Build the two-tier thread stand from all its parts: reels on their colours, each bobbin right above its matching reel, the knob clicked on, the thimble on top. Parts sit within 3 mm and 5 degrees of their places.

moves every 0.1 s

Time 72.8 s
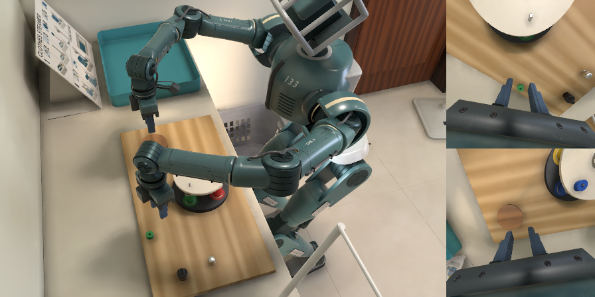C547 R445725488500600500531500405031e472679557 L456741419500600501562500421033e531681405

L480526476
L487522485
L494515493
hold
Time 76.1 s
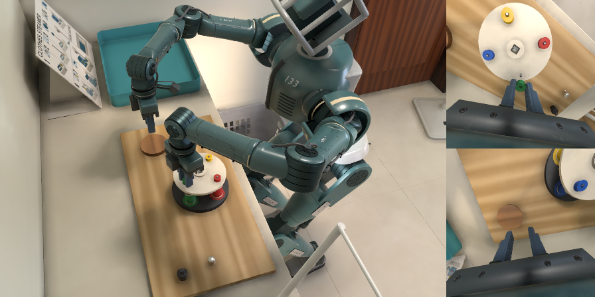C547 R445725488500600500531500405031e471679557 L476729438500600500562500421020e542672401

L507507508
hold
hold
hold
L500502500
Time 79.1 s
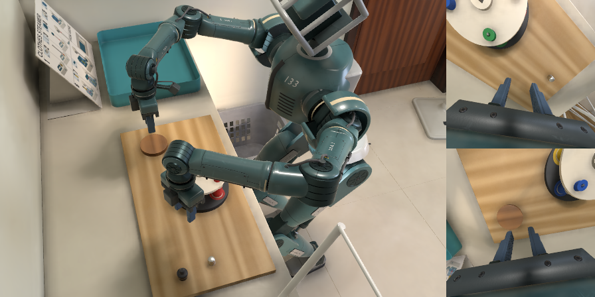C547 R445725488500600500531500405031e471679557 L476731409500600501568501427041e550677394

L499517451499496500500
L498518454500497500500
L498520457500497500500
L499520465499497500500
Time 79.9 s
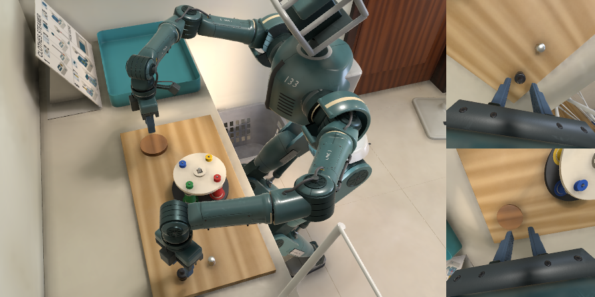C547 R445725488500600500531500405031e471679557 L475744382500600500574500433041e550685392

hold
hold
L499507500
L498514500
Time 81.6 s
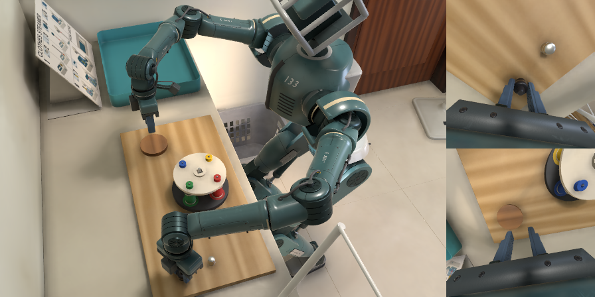C547 R445725488500600500531500405031e472679557 L474755382500600500575500433026e548689392

hold
L500498501
L501489506
L502480513
L503474527
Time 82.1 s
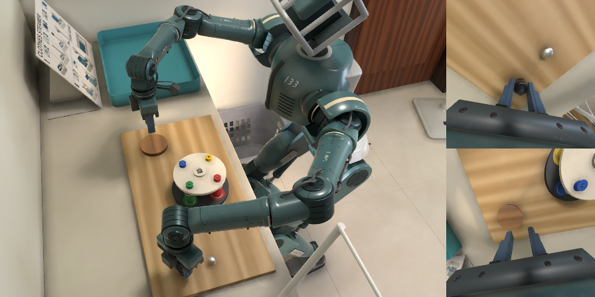C547 R445725488500600500531500405031e472679557 L475751385500600500575500433026e550687392

L504472539
L506473546
L507476548
L506478549e500484505
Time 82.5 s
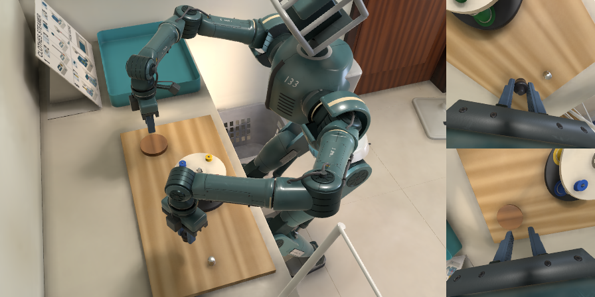C547 R445725488500600500531500405031e472679557 L477739404500600499575500433026e552681392

L506479550
L506481551
L506483551501501500500
L506485551
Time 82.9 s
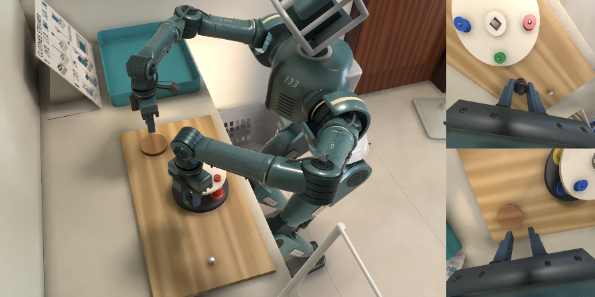C547 R445725488500600500531500405031e472679557 L480730426500600500574500433026e550675396

L506487551e488484513
L506491549
L505496543
L503503530
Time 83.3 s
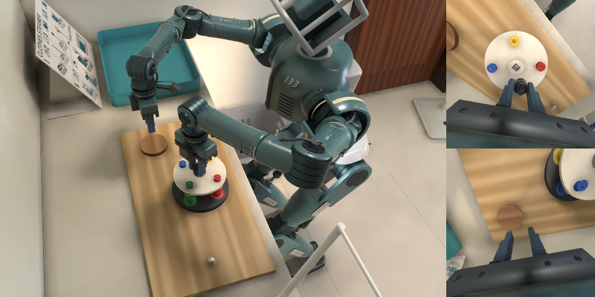C547 R445725488500600500531500405031e472679557 L483727447500600500574500433026e544669402

L502508518
L501507508
hold
hold
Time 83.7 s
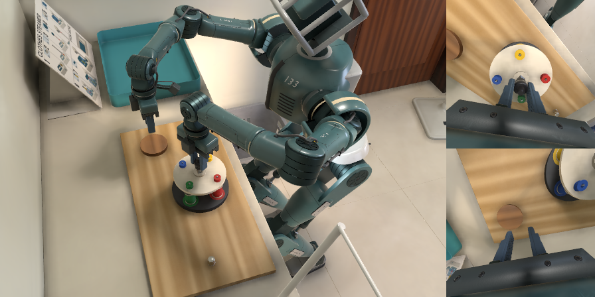C547 R445725488500600500531500405031e472679557 L484729452500600500574500433026e541669403

L500500500
hold
L500503500
L500505500
L500507499
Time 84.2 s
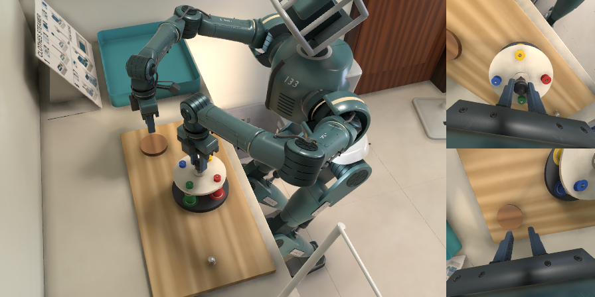C547 R445725488500600500531500405031e472679557 L484730452500600500574500433026e541669403

L500508500
L500509500
L500510500
L500511500
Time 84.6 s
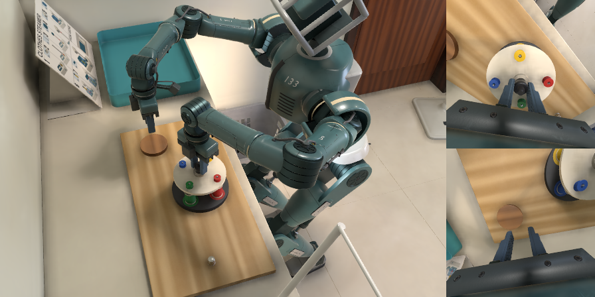C547 R446725488500600500531500405031e472679557 L484733452500600500574500433026e541671402

L500514500e499501500
L500517500500500500500e498502500
L500519500
hold
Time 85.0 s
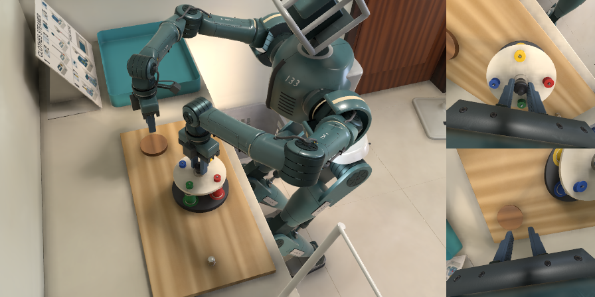C547 R446724488500600500531500405031e471679557 L484734452498600500574501433026e541670402

L500518499
L500513499
L500507499
L500502500
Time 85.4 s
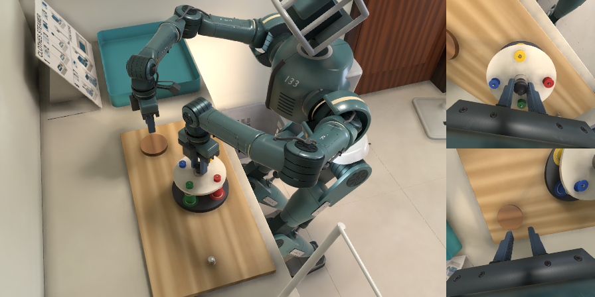C547 R445725488500600500531500405031e471679557 L484734452499600500574501433026e541670402

L500499500
L500498500
hold
hold
L500500500500500500500
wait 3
L500500500500500500514
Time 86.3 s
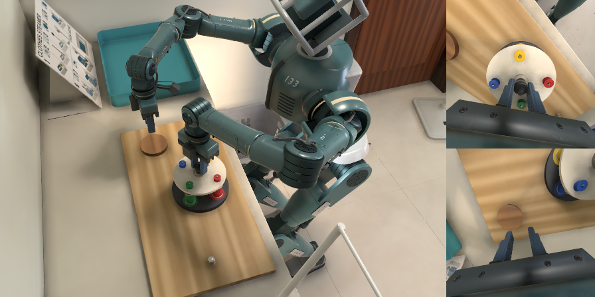C547 R445725488500600500531500405031e471679557 L484734452499600500574501433026e541670402

hold
hold
hold
L500499500
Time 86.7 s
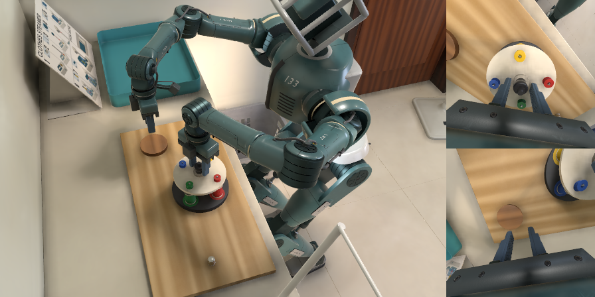C547 R445725488500600500531500405031e471679557 L484734452499600501574501433040e541670402

L501487500500500499500
L501473499
L502468489
L504471476
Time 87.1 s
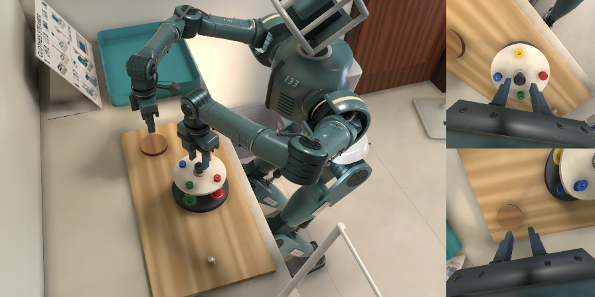C547 R445725488500600500531500405031e471679557 L484724450500600500574500433040e543668402

L506486464
L508505455e525510483
L508517451
L508520453499500500500
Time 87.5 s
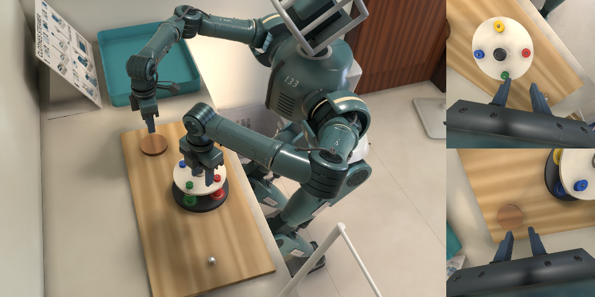C547 R445725488500600500531500405031e471679557 L487723432500600501574501433040e554672395

L508524453
L508525454
L507525455
L507526455e517515492
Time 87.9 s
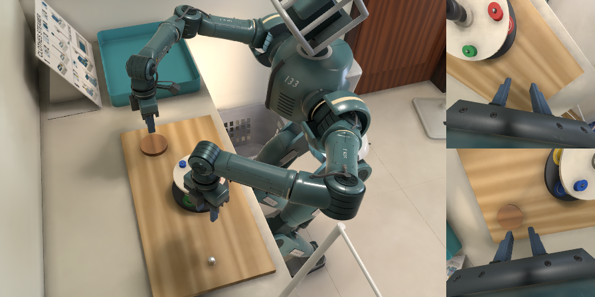C547 R445725488500600500531500405031e471679557 L490734411500600500574500433040e563681389

L507527457e515512494
L507526461
L505521469
L503516479
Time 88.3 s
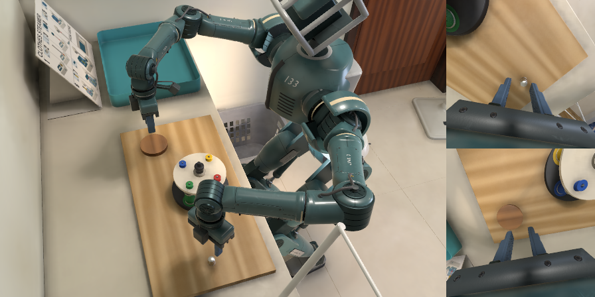C547 R445725488500600500531500405031e471679557 L493745394500600500574500433040e568686387

L502509490
L501503497
hold
hold
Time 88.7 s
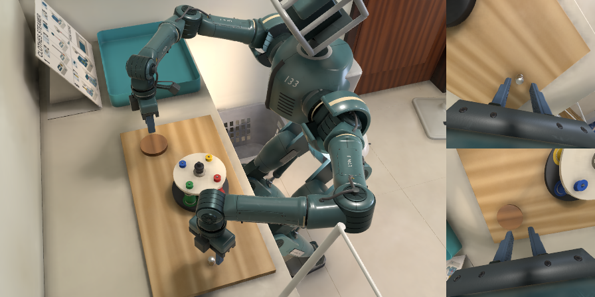C547 R445725488500600500531500405031e471679557 L493747391500600500574500433040e569687386

L498506500500500500492
L497511500
L498515500
L499516500
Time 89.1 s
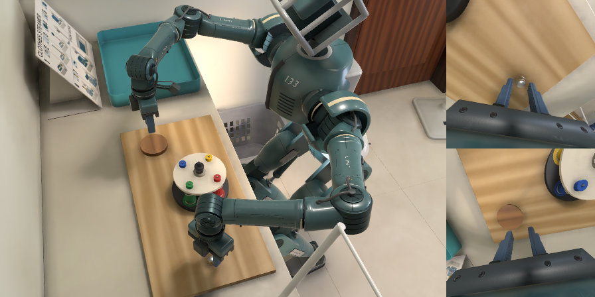C547 R445725488500600500531500405031e471679557 L493753391500600500574500433032e568688386

L500514500
L500509500
L500505500
hold
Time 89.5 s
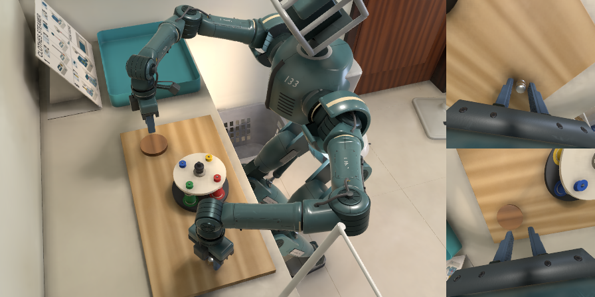C547 R445725488500600500531500405031e471679557 L493756391500600500574500433032e568690386

hold
hold
L500499500500500500482
hold
L500500500
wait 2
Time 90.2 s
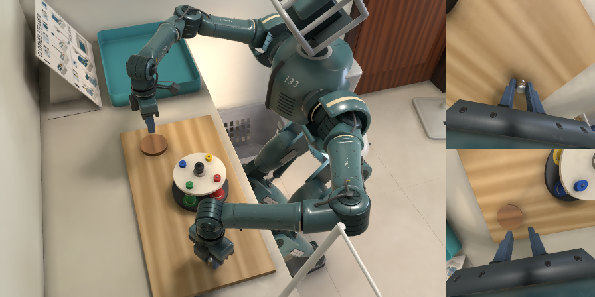C547 R445725488500600500531500405031e471679557 L493756391500600500574500433019e568690386

hold
hold
hold
L500495503500500500494
L499487509
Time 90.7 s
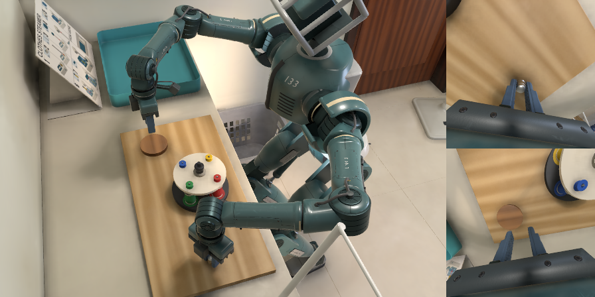C547 R445725488500600500531500405031e471679557 L493755392500600500574500433019e568690386

L497479519
L495473530e492486504
L494471537e488482506
L494472540
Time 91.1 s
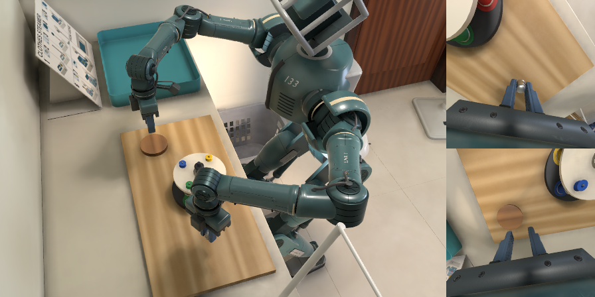C547 R445725488500600500531500405031e471679557 L491743406500600499574500433019e565684388

L493474541
L493474542
L493475543
L493476542
